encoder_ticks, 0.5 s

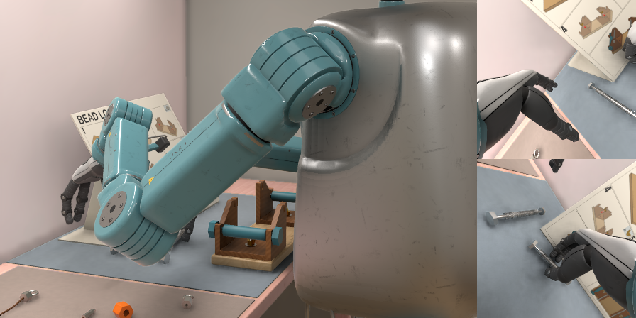R joints 52 12 -56 82 21 -69 22, 576 -37 17, 7 -14 -99, 87 49 0, 24, tips 15 28 125, 24 67 125, 6 66 125. L joints 46 22 -36 101 16 -90 41, 571 172 89, 0 0 -100, -100 -8 0, 96, tips 16 12 123, 24 -105 125, 6 -106 125. Torso joints 292. Base. Camera -522 1023 471, 65 -74 -19, -75 -66 0
2643,2188,1409,2987,2281,1267,2302,24,15,28,125,24,67,125,6,66,125,2569,2300,1640,3191,2234,1026,2515,96,16,12,123,24,-105,125,6,-106,125,292,0,0,2048

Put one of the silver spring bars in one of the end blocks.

2643,2189,1409,2986,2281,1268,2302,5,16,37,125,24,56,126,6,57,125,2569,2300,1640,3192,2234,1026,2515,96,16,12,123,24,-106,124,6,-106,125,292,0,0,2048
